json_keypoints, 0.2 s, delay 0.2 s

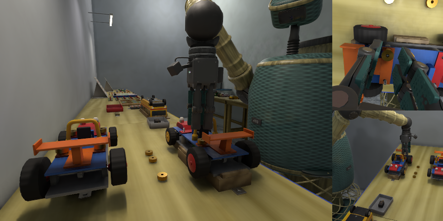R 584 268 142, 1 0 -100, -11 -99 0, 29. Camera 758 682 246, -21 -96 -18, -98 21 0
{"arm": {"points": [583.2, 268.3, 262.3, 587.0, 292.5, 142.3, 581.6, 243.8, 142.3]}}

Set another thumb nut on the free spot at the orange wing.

{"arm": {"points": [660.4, 280.0, 266.8, 661.7, 307.2, 146.8, 661.1, 252.8, 146.8]}}
